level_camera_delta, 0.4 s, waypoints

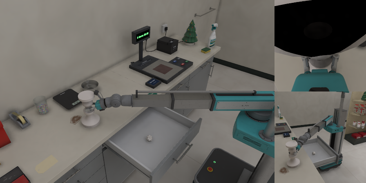R -320 855 1014, -96 29 0, 1 0 100, 42. Camera 1130, 0 58 81, 100 0 0

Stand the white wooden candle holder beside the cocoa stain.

R499501500500500499516
